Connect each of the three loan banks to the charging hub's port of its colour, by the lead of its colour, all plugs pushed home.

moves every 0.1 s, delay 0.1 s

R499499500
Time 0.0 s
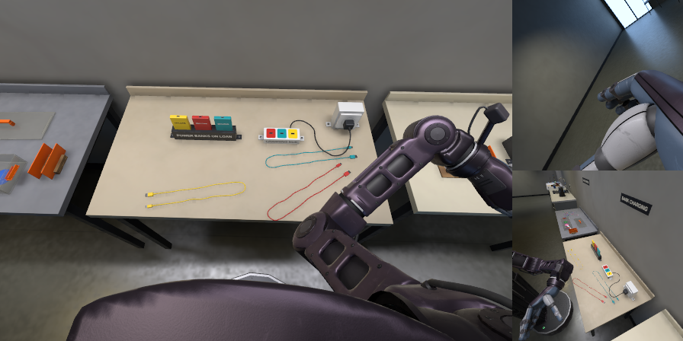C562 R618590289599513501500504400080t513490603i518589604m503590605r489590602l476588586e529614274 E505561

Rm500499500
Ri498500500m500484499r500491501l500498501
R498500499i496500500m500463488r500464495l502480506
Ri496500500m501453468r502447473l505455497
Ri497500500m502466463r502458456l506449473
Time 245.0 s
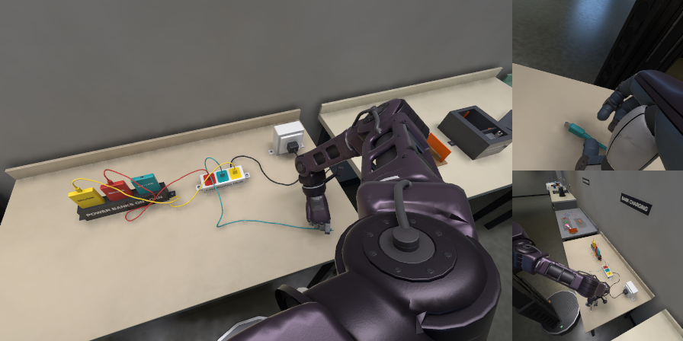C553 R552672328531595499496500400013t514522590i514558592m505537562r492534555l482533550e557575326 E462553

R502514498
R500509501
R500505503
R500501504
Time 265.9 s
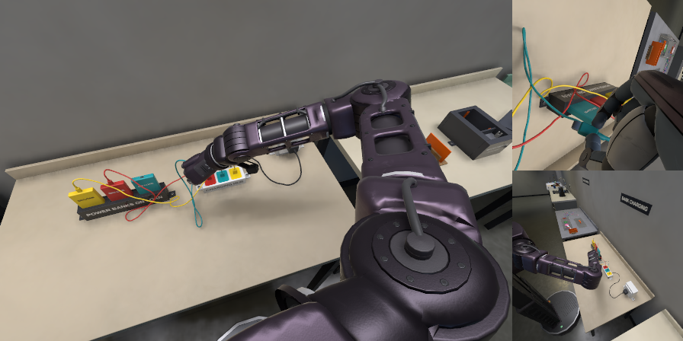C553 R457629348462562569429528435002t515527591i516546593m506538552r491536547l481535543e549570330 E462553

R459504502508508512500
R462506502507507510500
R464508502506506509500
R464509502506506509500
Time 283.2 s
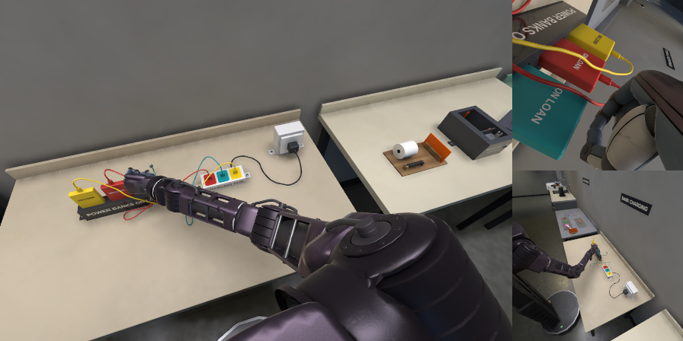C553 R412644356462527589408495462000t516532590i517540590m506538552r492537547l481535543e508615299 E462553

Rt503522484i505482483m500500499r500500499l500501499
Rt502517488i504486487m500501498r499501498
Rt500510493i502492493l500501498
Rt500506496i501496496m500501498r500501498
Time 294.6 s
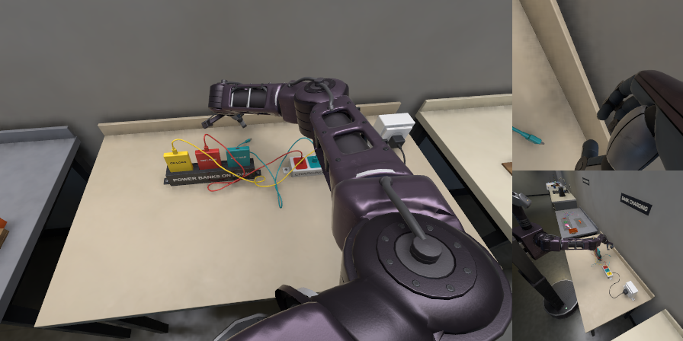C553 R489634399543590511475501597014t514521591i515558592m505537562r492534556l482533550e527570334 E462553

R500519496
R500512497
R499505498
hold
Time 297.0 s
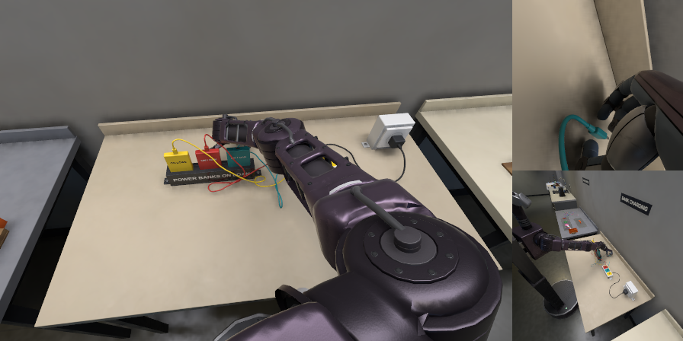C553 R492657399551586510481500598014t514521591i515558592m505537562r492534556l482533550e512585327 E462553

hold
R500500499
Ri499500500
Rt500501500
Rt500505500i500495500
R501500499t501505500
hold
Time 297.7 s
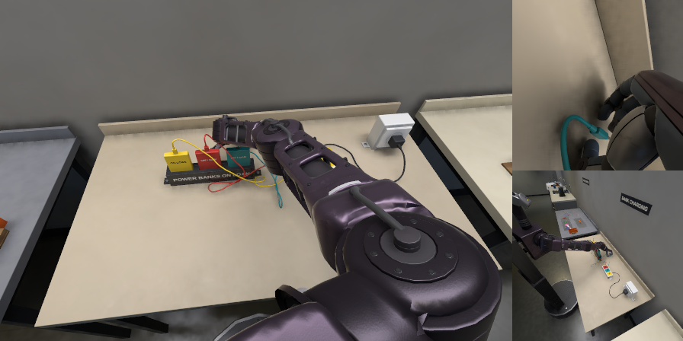C553 R492657400550586510481500598010t514523591i514556591m505537562r492534556l482533550e512585327 E462553

R501500499i501495500
Rt500501500
Rt500497500i501496500
Ri500496500
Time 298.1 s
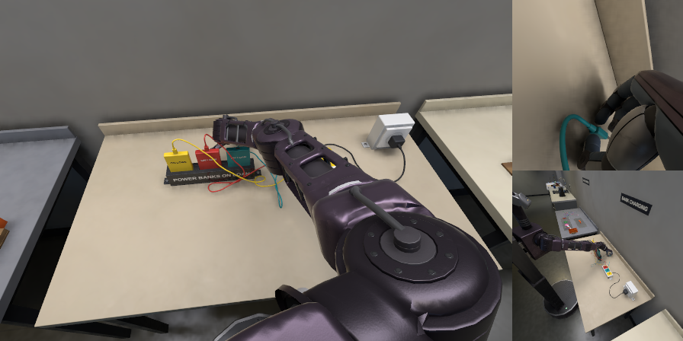C553 R492657400550586510481500598005t514526590i515551591m505537562r492534556l482533550e512585327 E462553

Ri500496501
Ri500496501
Ri500496501
Ri501496500
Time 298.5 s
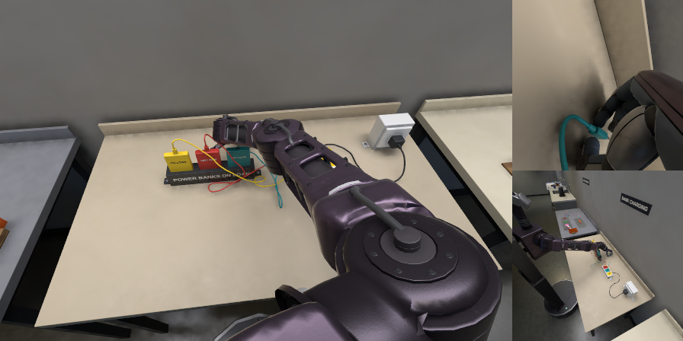C553 R492657400550586510481500598006t514523590i516546591m505536562r492534556l482533550e512585327 E462553

Rt501506498i501496497
Rt502517493i503487491m500500498r500500498l500500498
Rt503525486i504481484m500500497
Rt502519490i504484488r500500497
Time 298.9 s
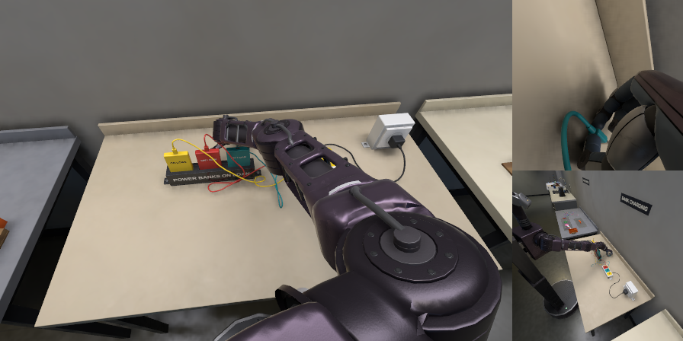C553 R492658400550586510481500598000t515527589i516543590m505536562r492534555l482533549e512585327 E462553

Rt502519489i504483486m500500497l501500498
Rt503521486i505481483r500500498
R501500500t503523484i505480480m500500497r500500498l500500498
Rr500500498l500500498
Rm500500497r500500498
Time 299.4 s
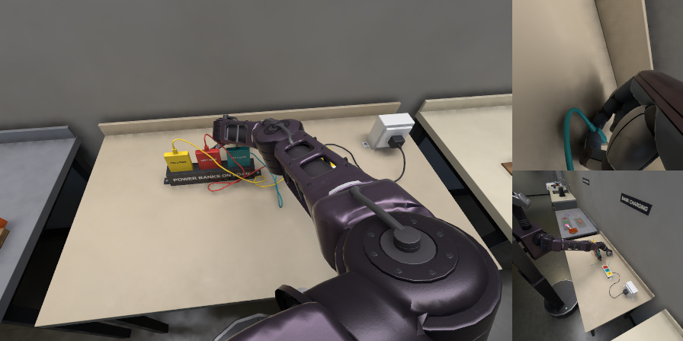C553 R492657400550586510481500598000t515528590i516543591m505537556r492534551l482533545e512585327 E462553

Rr500500498l500501498
hold
Ri505479480m500501498r500501498
hold
R501498499
R501495499
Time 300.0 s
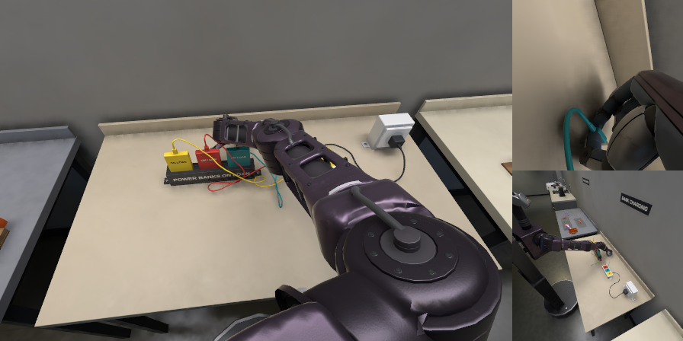C553 R492657400550586510481500598000t515528590i516543591m505538553r492535548l482534544e512585327 E462553

R501489499500500501500t503521485i505480481r499501499l500501499
R500482498t502517489i504483485m500501499
R503473498500501503500t501512492i503487489m500501498r500501498l500501499
R506467499500501505500t501509495i502490492
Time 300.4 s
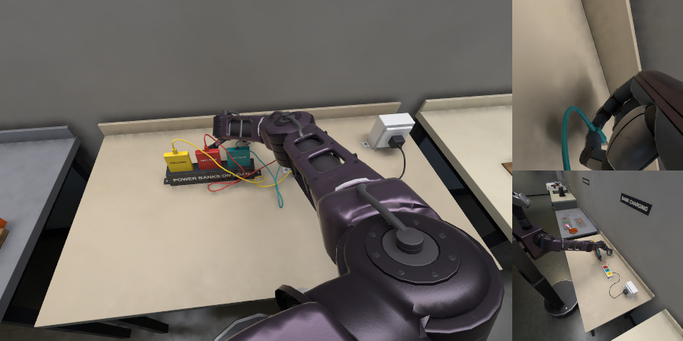C553 R493652399549586510481500598000t515528590i516543591m505538552r491535547l482535543e516582329 E462553

R510463500500501507500t501510494i503488491m500499500r500501499e535475511
R511461499499502507500t501513492i503487489
R510462497499502508500t502516491i504485487
R509466495499502510500t502519489i504483485m500500501r500500501
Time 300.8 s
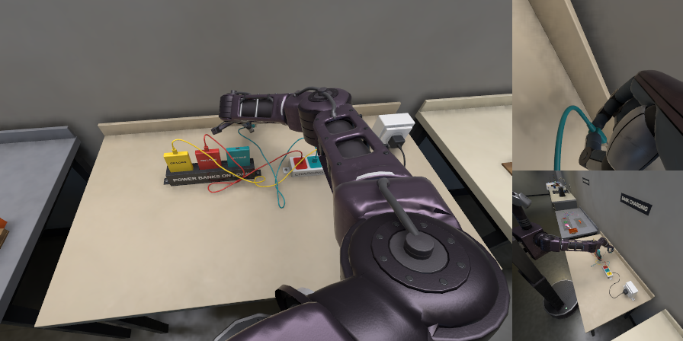C553 R496638399541591508483499599000t515528590i516543591m505538552r492536546l482535542e530573333 E462553

R508471491499503514500t503521486i505481482
R508476487498504516500t503523484i505480480
R508480485498504518500t503521486i505481482
R507482484498504519500t503523484i505480480
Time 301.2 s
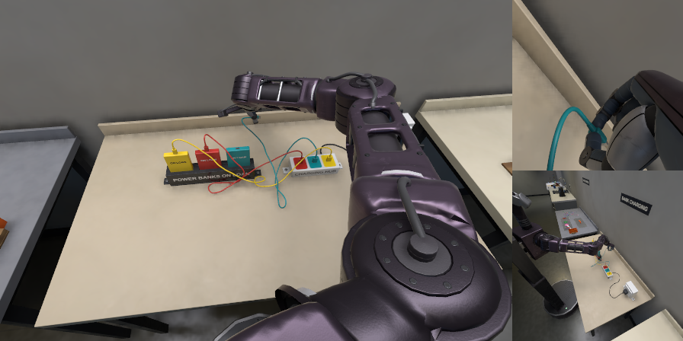C553 R499626395519598505489497599000t515528590i516543591m505538553r492536547l482535542e548566332 E462553

R507482483498504519500
R507482483498504519500t503520486i505481482
R507482483498504519500t503522484i505479479
R507483483498504519500t502519487i504482483r500500499
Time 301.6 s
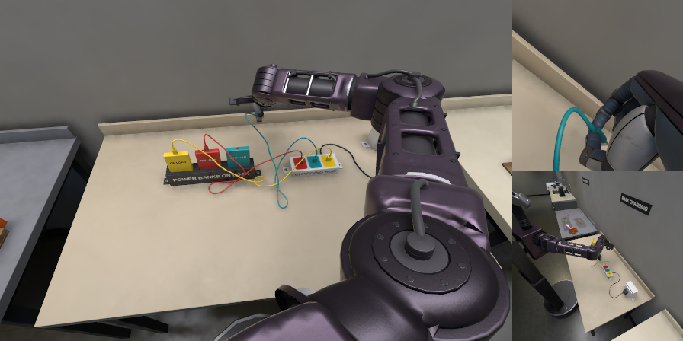C553 R501620389496600503495497600000t515528590i516543591m505538553r492536547l482535542e558563328 E462553

R506484483498504519500t502518488i504483484
R505485482498504519500t501514492i503485488m500500499
R503490482498504519500t500509495i502489492
R501496481498504519500
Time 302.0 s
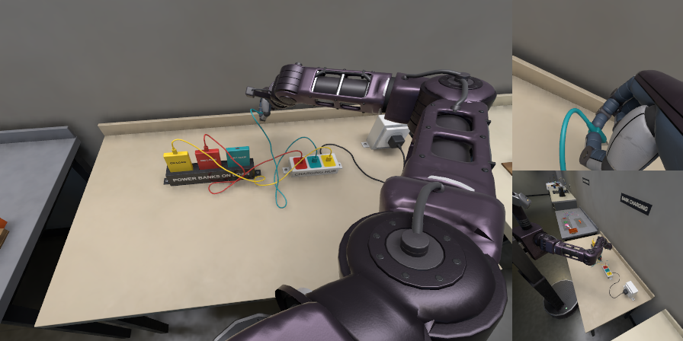C553 R502613381466594501502499600000t515528590i516543591m505538552r492536546l482535542e573559321 E462553

R498502480498504519500
R495506480498504519500
R494508480498504519500t501513495i503487491m500500501
R494508479498504519500
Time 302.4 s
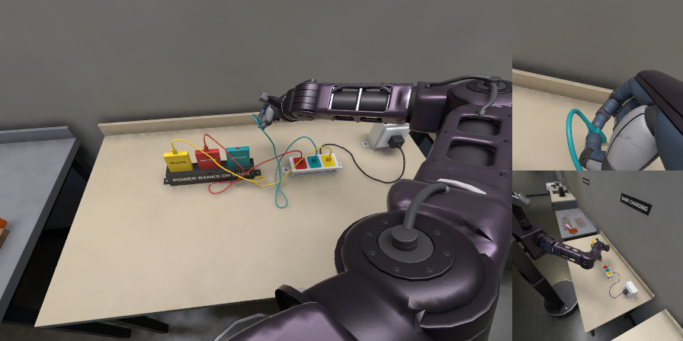C553 R500614375445583502507503600000t515527590i516542591m505538552r492536546l482535542e578558317 E462553

R495507479499504518500
R495506481499503517500t502514493i503487491
R496505485498502513500
R497504490498501509500
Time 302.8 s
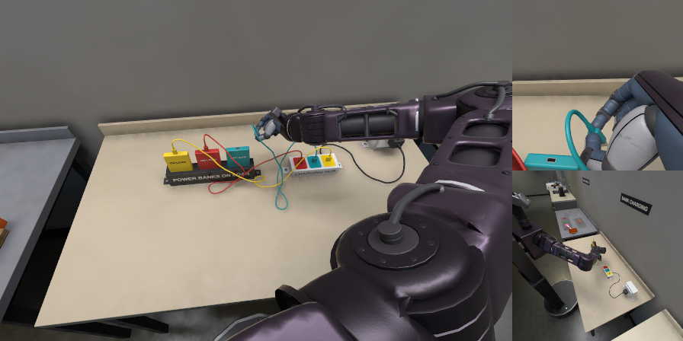C553 R498616367426567503511506599000t514528591i516542592m505538552r492536546l482535542e581558314 E462553

R498502495499501505500
hold
hold
R499499500
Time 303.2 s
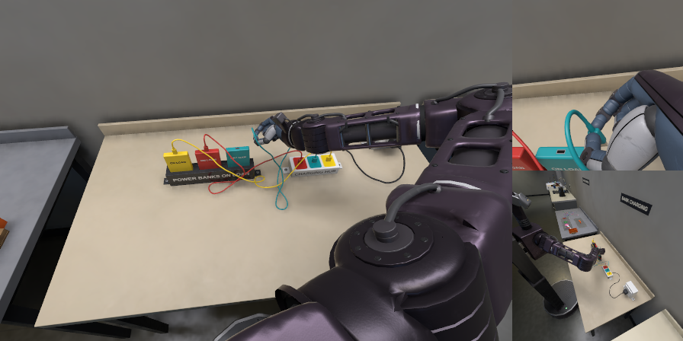C553 R498617365422563503511509599000t514528591i516542592m505538553r492536546l482535542e582558313 E462553

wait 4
R499500500
hold
hold
hold
R496501499501500500500
R491502499501500501500
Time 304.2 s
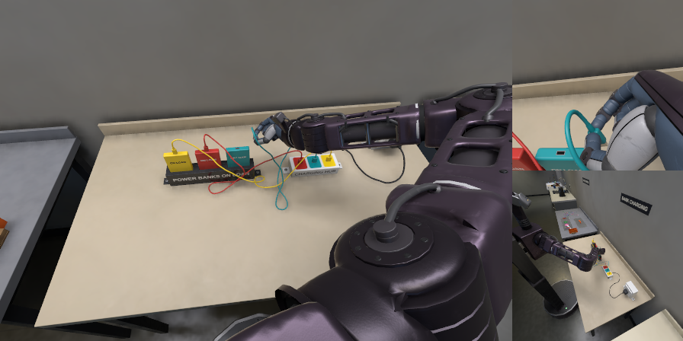C553 R497617365422563503511509599000t514528591i516542592m505538553r492536546l482535542e582558313 E462553

R484505500502500503500
R480506500502500504500
R478507500502500503500
R479507499502499503500e487511509
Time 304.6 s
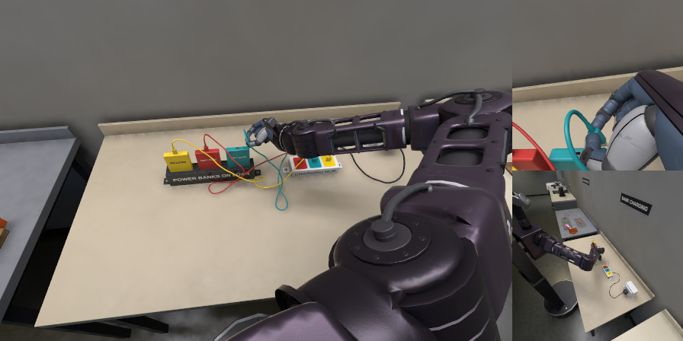C553 R491619366420559505511507599000t514528591i516542592m505538553r492536546l482535542e579562315 E462553

R484507498
R489505499
R492504498
R495503499
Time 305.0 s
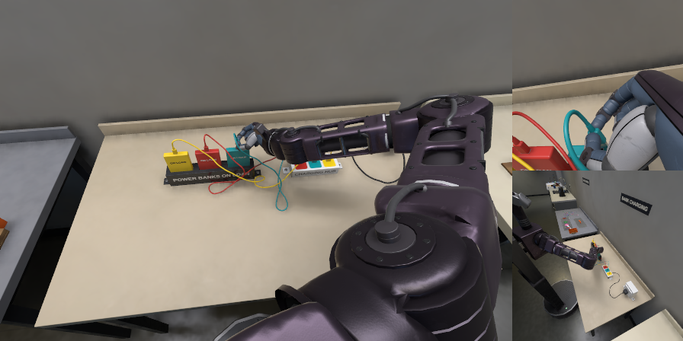C553 R485622365418558505510505599000t514528591i516542592m505538553r492536546l482535542e574566319 E462553

hold
hold
hold
R500499499500500501500
R500499498501499501500
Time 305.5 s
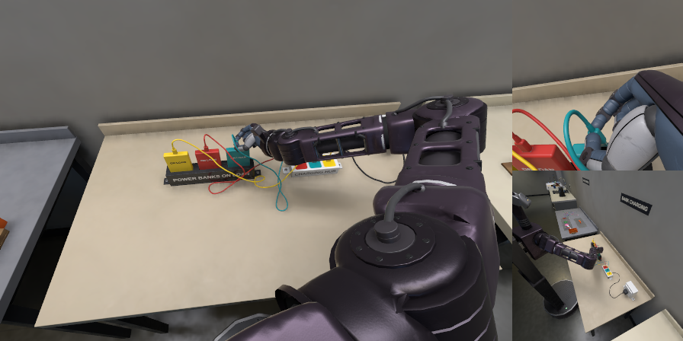C553 R484623365418558505510505599000t514528591i516542592m505538553r492536546l482535542e573567319 E462553

R499499498
R499498498501498501500
R499499498501498501500
R500500498501498501500
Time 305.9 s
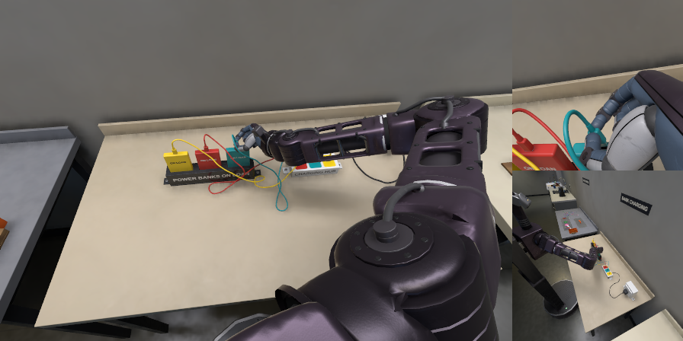C553 R484622365418556504508504600000t514528591i516542592m505538553r492536546l482535542e574567318 E462553

R499500498502498501500e502505497
R499499498502498501500e503506496
R499499498501498501500
R499499499
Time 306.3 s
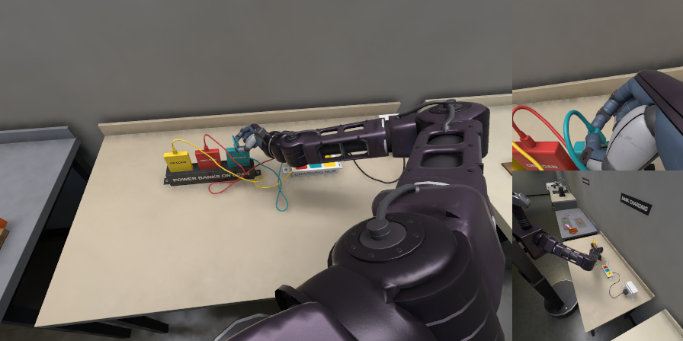C553 R484622364417555503505502600000t514528591i516542592m505538553r492536546l482535542e574568317 E462553

hold
hold
hold
hold
R499500499e501504498
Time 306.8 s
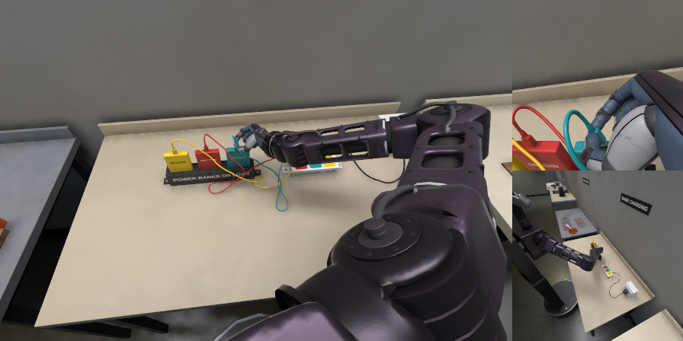C553 R484622364416555502504502600000t514528591i516542592m505538553r492536546l482535542e575569317 E462553

R498500500e500506498
Re501504498
R499500500
hold
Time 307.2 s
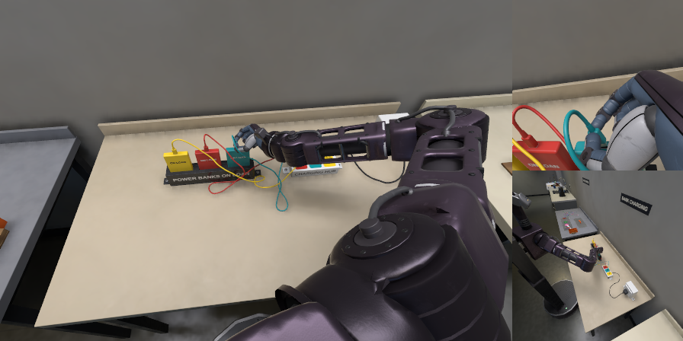C553 R484622364416555502504502600000t514528591i516542592m505538553r492536546l482535542e575570317 E462553

R499501499
R499501499500500501500e501506497
R499501499500500502500
R500501499500500503500
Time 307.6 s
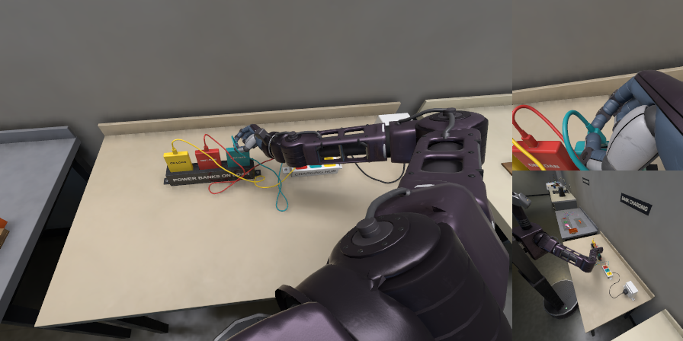C553 R484623364416554502504502600000t514528591i516542592m505538553r492536546l482535542e575571316 E462553

R500501500500500503500t502516491i503486489
R500501500500500503500
R500501499500500502500t503519489i504484487e502507496
Rt503521487i504482484
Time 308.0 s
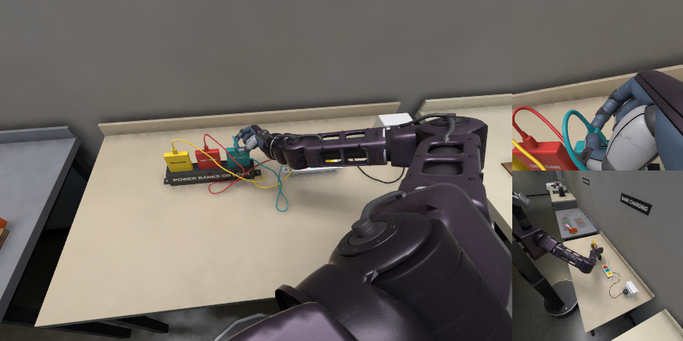C553 R484623365413550502504502600000t515528591i516542592m505538553r492536546l482535542e576573315 E462553

R499500499500500501500t503523485i505480482
R499500500t504526482i506478479
Rt504525482
Rt503522486i505481483
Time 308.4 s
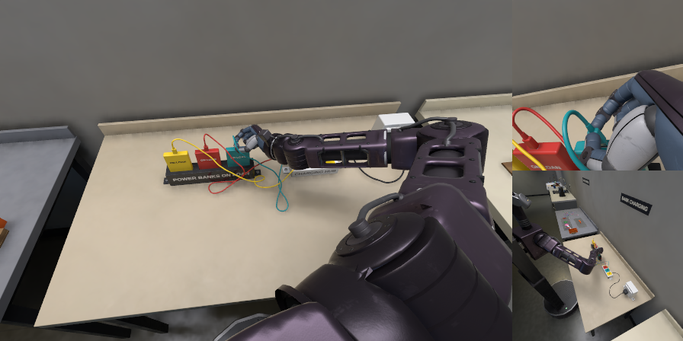C553 R484622365413549502504502600000t515528591i516542592m505538553r492536546l482535542e576574314 E462553

Rt504525482i506478479
R499501499499500502500t504527480i506477477
R499502499499500504500t505528479i507476475
R500503499499500506500
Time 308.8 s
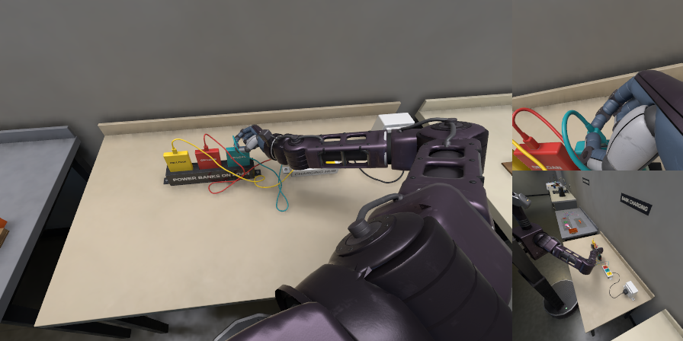C553 R484622365412547502504503600000t514529591i516543592m505538553r492536546l482535542e576575314 E462553

R500503500500500506500
R499504500500500505500t505528478
R499504499499500503500
R499504499
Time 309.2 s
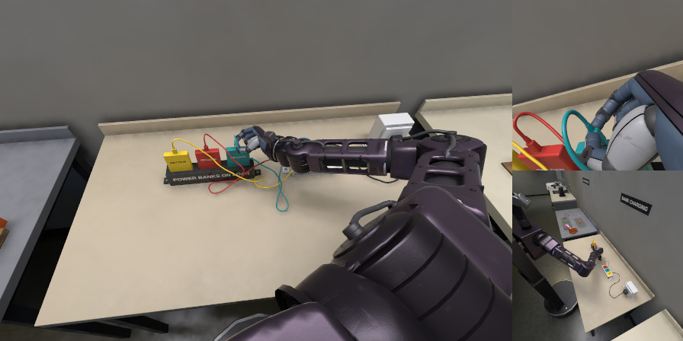C553 R484622365409541502503503600000t514529591i516543592m505538553r492536546l482535542e577579312 E462553

hold
hold
hold
R498503500500500500500
R498502500500500499500e500503498
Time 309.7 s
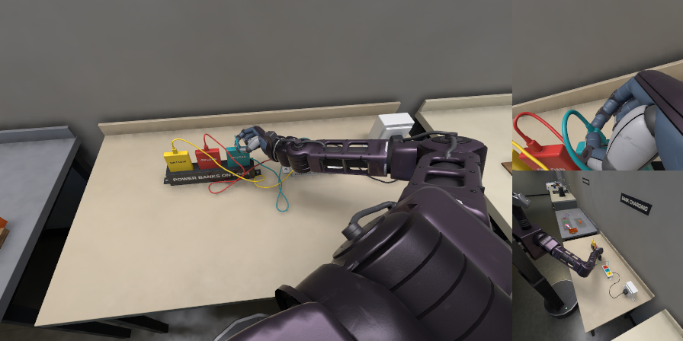C553 R484622365409541501503503600000t514529591i516543593m505538553r492536546l482535542e577579311 E462553

R498501499500500498500
R498500499500500496500
R498500500500501495500
R497500500500500495500e499496503
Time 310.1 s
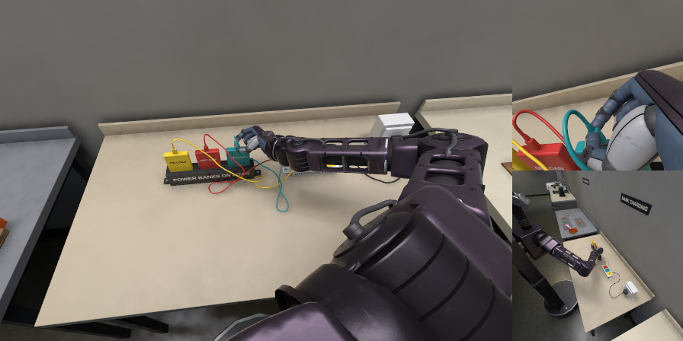C553 R484622365411546502504503600000t514529591i516543593m505538553r492536546l482535542e577577312 E462553

R498499499501500495500t504526480i506476476e499498502
R498499499501500495500t504524482i506478479
Rt503520487i505481484m500501499r499501500
R498499500t502516491i503484488
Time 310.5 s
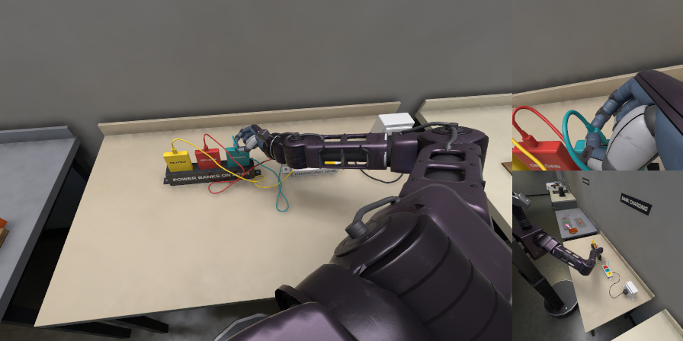C553 R484622364414551502504502600000t514529591i516543593m505538553r492536546l482535542e576576313 E462553

Ri503485488
R498500499
hold
R498500499500500501500
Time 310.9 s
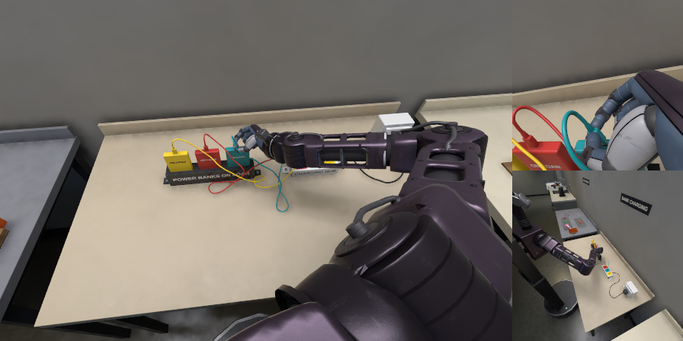C553 R484622364414552502504502600000t514528591i516543593m505539552r491537546l482535542e576576313 E462553

R499501500e501507496
R499501500500500502500e501510494
R500502499499500504500t502517490i503484487m500499501e501511493
R500502499499500505500t503520488i504482485e501511493
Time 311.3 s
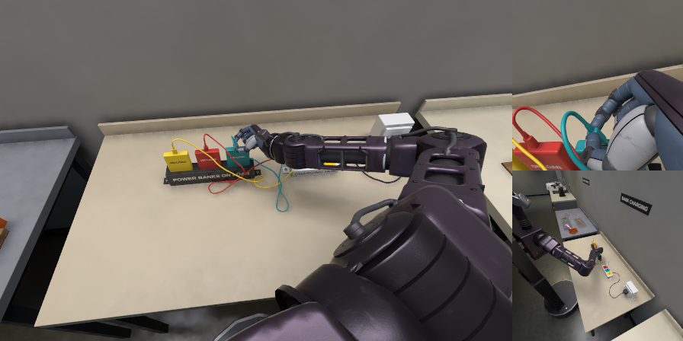C553 R484623365413550502504502600000t514529591i516543593m505539552r491537546l482535542e576578312 E462553

R500502500499500505500t502517490i503484487
R500503500500500505500t503520488i504482485
R500504500500500505500t504522486i505480482
R500504499499500504500t504524483i505478479e500515490
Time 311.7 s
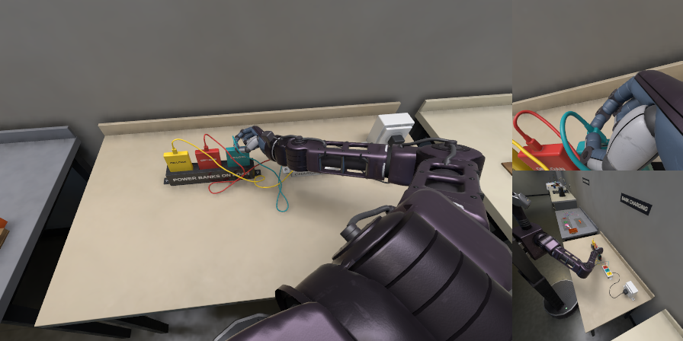C553 R484622365410543501503503600000t514528591i516543593m505538553r491537546l482535542e577582310 E462553

Rt504526481i506477477e500511493
Rt505528478i507476474r500500501
hold
hold
hold
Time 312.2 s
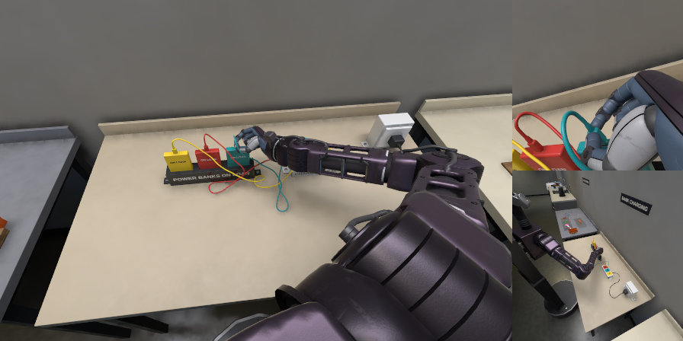C553 R484622365409541501503504600000t514529591i516543593m505538553r491537547l482535542e577585308 E462553

R499505500499500502500
R499506500
R500507500498501502500
R499508500498501502500
R499508500498500502500e498511493
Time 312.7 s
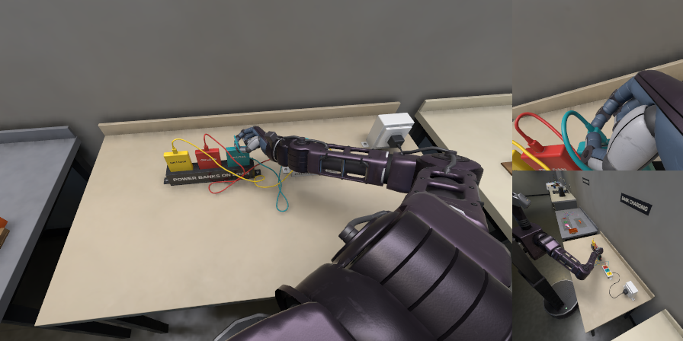C553 R484622365408540501503504600000t514529591i516543593m505538553r491537547l482535542e577586308 E462553

R499509500498500502500e498512493
Re498511494
R499509500498501502500
hold
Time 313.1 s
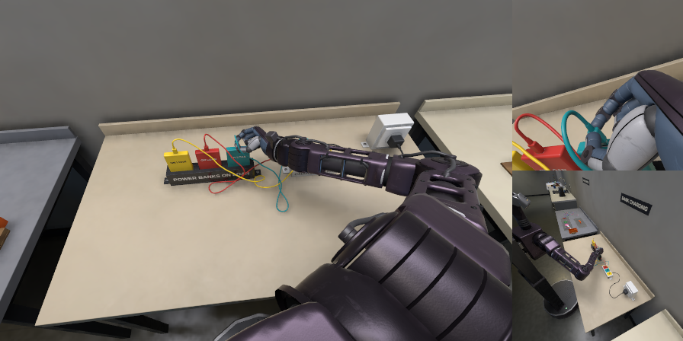C553 R484622366408539501503505600000t514529591i516543593m505538553r491536546l482535542e577587307 E462553

hold
hold
R498508500498500501500
R498507500
R498505500498500500500
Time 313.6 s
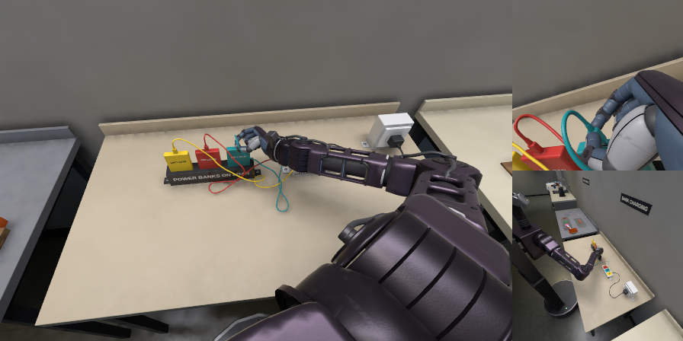C553 R484622366408539501503505600000t514529591i516543593m505538553r491536546l482535542e577587307 E462553

R498503499
R497502500499500499500
R497501500500500498500
R497500499500500497500
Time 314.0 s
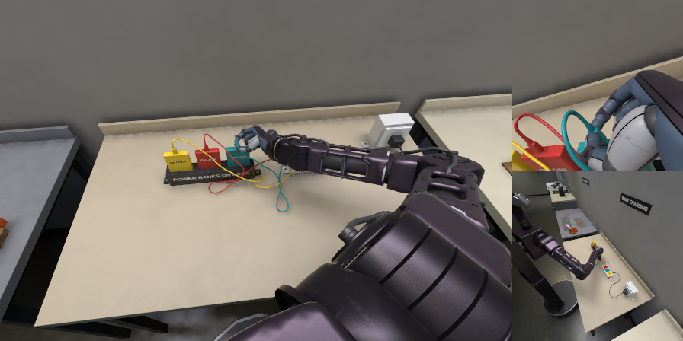C553 R484622365409541500503506600000t514529591i516543593m505538553r491537547l482535542e577585308 E462553

R498500499500501496500
R498500499500501496500
R498501499501500496500t505526480i507476476
Rt504522484i506479480m500501499r500500499
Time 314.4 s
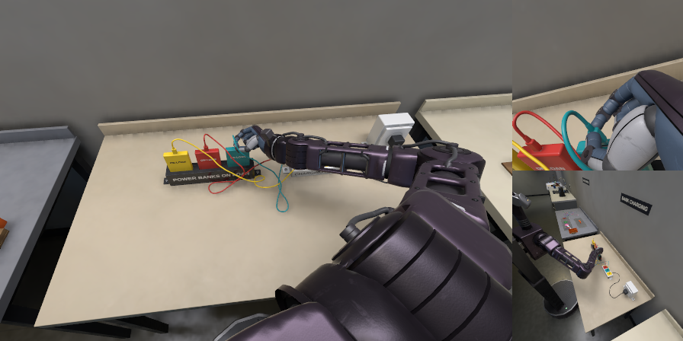C553 R484622364411545501504506600000t514529591i516543593m505538553r491537547l482535542e577583309 E462553

R499502500t503518488i504482485m500501498r500500498l500501499
Rt503518489i504483486m500500499r500500499
R499503500t503520487i505481484l500500501
Rt503523485i505479481m500500501
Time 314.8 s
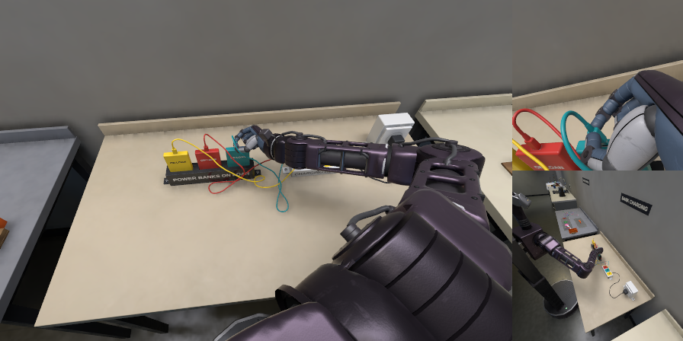C553 R484622365412547501504505600000t514529591i516543593m505538551r491537546l481536541e577582310 E462553

R499504500t504525482i506477478m500500501r500500501
Rt505527479i507476475
Rt505528478i507475474
hold
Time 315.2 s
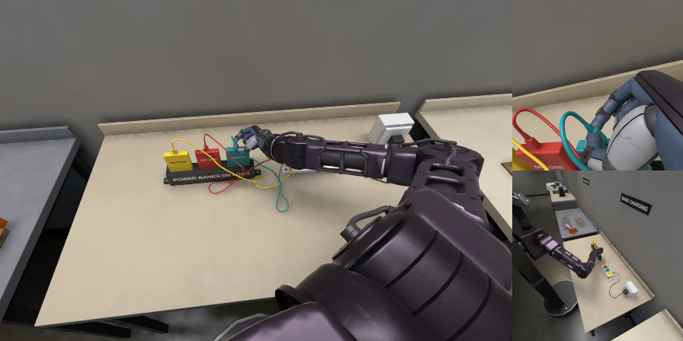C553 R483623365412547501504505600000t514529591i516543593m505538552r491537547l481535543e577582310 E462553

hold
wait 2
R500504500500500499500
R500504500500500498500
hold
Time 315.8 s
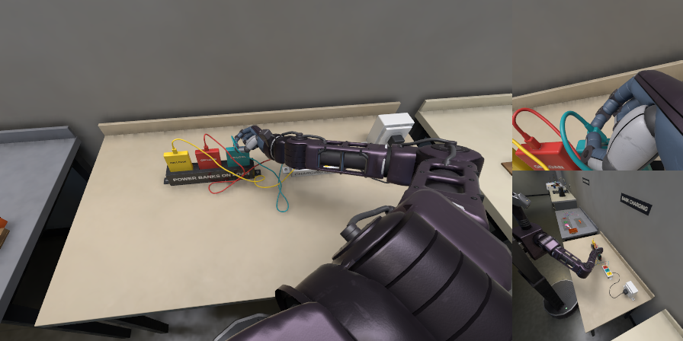C553 R484623365412548501504504600000t514529591i516543593m505538552r491537547l481535543e577582310 E462553

R500504500500500498500
R500503500500500498500
R501503500500500497500
hold
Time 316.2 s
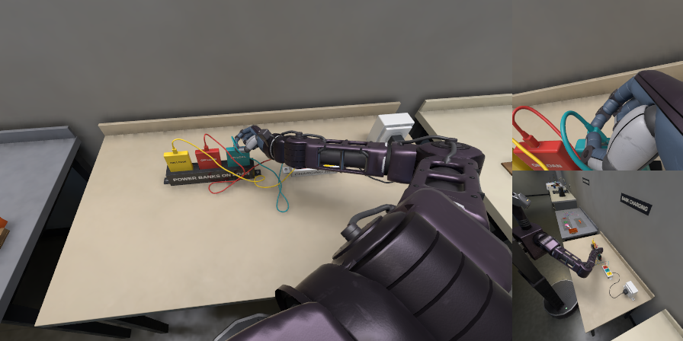C553 R484623365413550501504504600000t514529591i516543593m505538552r491537547l481535543e577581311 E462553

R501503500500500498500
R500503500500500497500
hold
R501503501500501498500
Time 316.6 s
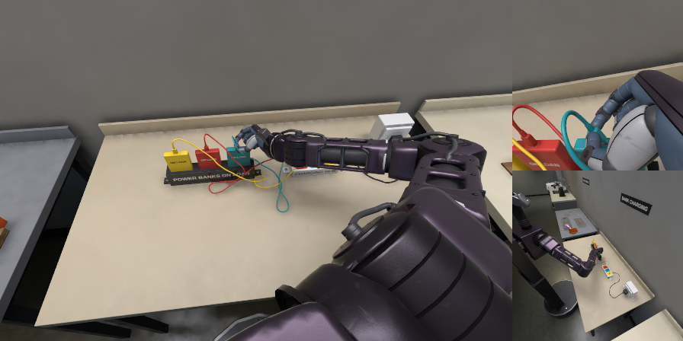C553 R484623365415553501504504600000t514529591i516543593m505538552r491537547l481535543e577579312 E462553

R501503500500501498500
R501503500500500497500
hold
hold
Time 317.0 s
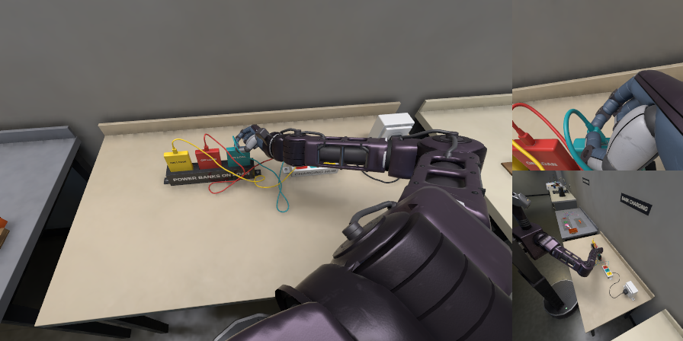C553 R484623365417555501504504600000t514529591i516543593m505538552r491537547l481535543e577579312 E462553

hold
hold
hold
hold
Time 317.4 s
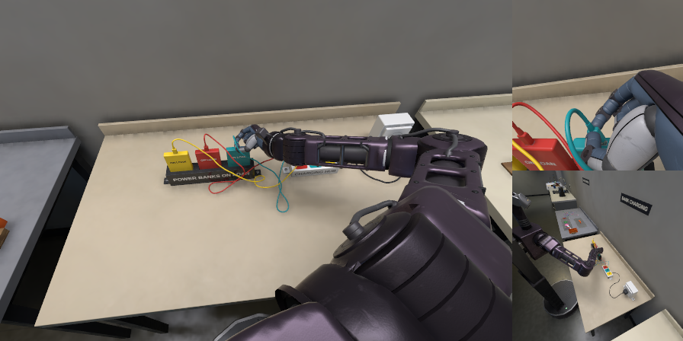C553 R484623365417555501504504600000t514529591i516543593m505538552r491537547l481535543e577579312 E462553

hold
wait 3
R500503500500500499500
hold
R501503500500500498500
